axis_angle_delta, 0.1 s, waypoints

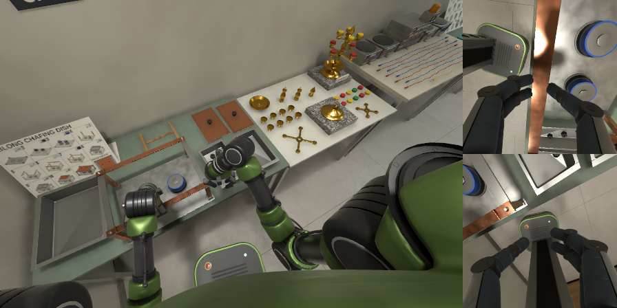R 378 -47 268, 1 -3 -100, -12 -99 3, 31, tips 0 -25 145, 12 24 147, -12 24 146. L 377 205 191, -3 -1 -100, 97 26 -3, 18, tips 0 18 145, 12 -17 146, -12 -17 146. Base. Camera 99 -17 930, 51 -13 -85, -25 -97 0

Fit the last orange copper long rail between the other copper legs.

right position: -0.1 0.0 0.0; rotation: -0.07 -0.13 0.99 0.6; gripper: 3.1; thumb: 0.0 0.0 0.0; index: 0.0 0.0 0.0; middle: 0.0 0.0 0.0
left position: 0.0 0.0 -0.2; gripper: 0.3; thumb: 0.0 -2.4 -1.1; index: 0.0 2.1 -0.9; middle: 0.0 2.2 -1.0
base: 0.1 0.0 0.0
